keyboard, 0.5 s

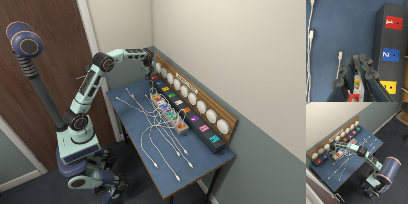R -70 846 1242, -3 95 32, 64 -23 74, 11. Base. Camera 1024, -3 66 75, 100 4 0

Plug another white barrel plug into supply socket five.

> d42 r18 s67 k11 q10 l15 x11
